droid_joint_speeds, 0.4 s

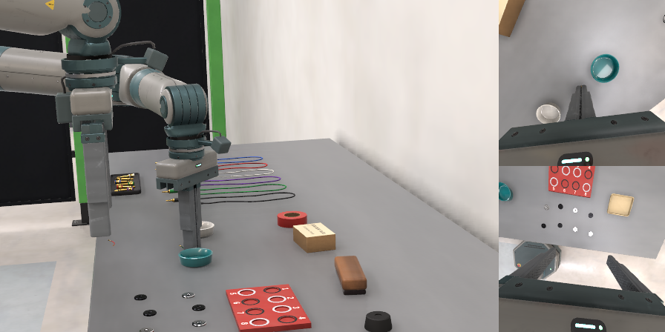R joints -14 113 11 110 109 -79 23, 465 -533 188, 0 0 -100, 0 -100 0, 128. L joints 82 -4 -90 72 82 -87 36, 608 -146 12, 0 0 -100, -64 -77 0, 1. Torso joints 682. Camera 508 -1601 464, 14 97 -21, 99 -15 -4

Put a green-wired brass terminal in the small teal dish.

[0.00, 0.00, 0.00, 0.00, 0.00, 0.00, 0.00, 0.00, 0.03, 0.00, 0.03, 0.02, 0.02, -0.03, 0.01, 0.97, 0.000]
